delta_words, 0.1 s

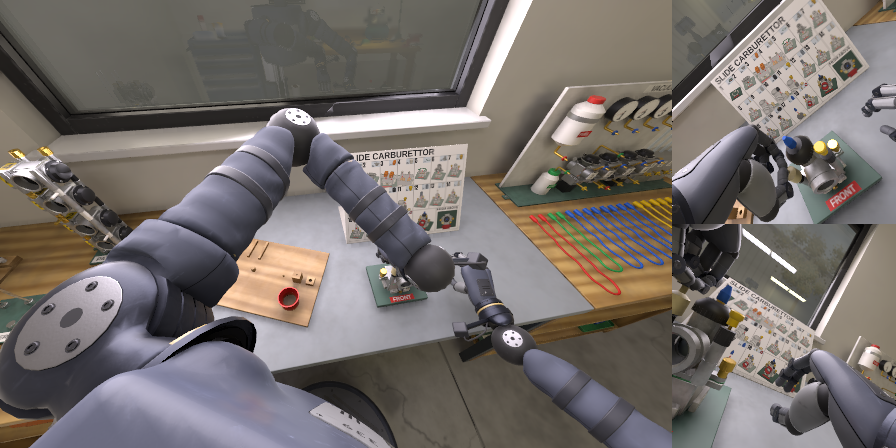R 318 559 332, -16 70 70, 5 -70 71, 23, tips 15 28 124, 24 66 125, 6 66 126, -10 40 66, -21 39 60. L 151 493 300, 0 100 6, 8 6 -100, 0, tips 17 -40 105, 20 -51 106, 6 -44 68, -10 -41 60, -21 -40 55. Base. Head 32 48. Camera 632, 0 74 67, 100 0 0

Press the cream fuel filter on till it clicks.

R right 1 down 1 away 1 tipaway 0t499500500i500501500m499500500r500500500l500500500 L down 15 tipaway 0t501494499i501506499m500501498r500499497l500499498
